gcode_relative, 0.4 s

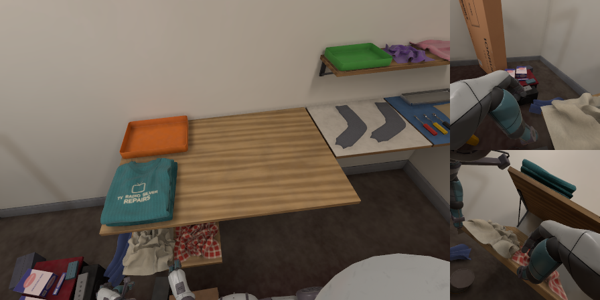R 692 162 532, 57 -11 -81, 80 -13 58, 36, tips 21 30 153, 30 86 155, 6 86 155. L 803 417 497, 50 -25 -83, -45 -89 0, 86, tips 22 -2 153, 30 -109 155, 6 -109 155. Base. Camera 249 92 1660, 63 -32 -71, -51 -86 -6

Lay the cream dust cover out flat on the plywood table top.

T1 G91 G1 X0.0 Y0.0 Z0.0 A0.0 B0.0 C0.0 S35.8
T2 G91 G1 X-6.0 Y4.8 Z-13.7 A-2.4 B-4.8 C0.7 S60.1
T2 M100 (thumb) 0.0 -14.1 -0.2
T2 M100 (index) -0.1 8.4 0.0
T2 M100 (middle) 0.1 8.1 0.1
